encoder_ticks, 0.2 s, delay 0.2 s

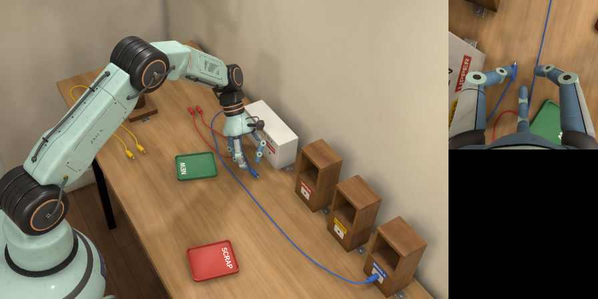R joints -17 47 77 145 -65 50, 558 44 53, -2 -52 -85, -98 20 -10, 41, tips 0 -29 146, 25 15 147, -24 14 147. Torso joints 290. Base. Camera -18 -844 1155, 35 62 -71, 87 -49 -1
1857,2587,2926,3693,1308,2614,41,0,-29,146,25,15,147,-24,14,147,290,0,0,2048

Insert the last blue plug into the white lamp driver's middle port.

1861,2614,2917,3682,1336,2609,26,0,-21,146,17,10,147,-17,9,147,290,0,0,2048
